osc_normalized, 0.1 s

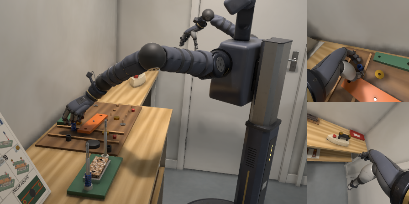R 539 -325 279, 0 0 -100, 100 1 0, 96, tips 15 -12 123, 21 106 124, 4 106 125, -13 107 122, -28 104 102. L 479 599 57, 30 -8 -95, -25 -97 0, 35, tips 15 -22 125, 23 -72 125, 6 -71 125, -10 -41 66, -22 -39 59. Base. Camera -587 1397 621, 59 -74 -33, -77 -64 6

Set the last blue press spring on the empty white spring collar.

[0.000, 0.000, 0.000, 0.000, 0.000, 0.000, -1.00, 0.000, 0.000, 0.000, 0.000, 0.000, 0.000, 0.000, 0.000, 0.000, 0.000, 0.000, 0.000, 0.000, 0.000, 0.000, 0.002, 0.002, -0.034, 0.000, 0.000, 0.000, 0.27, 0.000, 0.000, 0.000, 0.000, 0.000, 0.000, 0.000, 0.000, 0.000, 0.000, 0.000, 0.000, 0.000, 0.000, 0.000, 0.000, 0.000, 0.000]
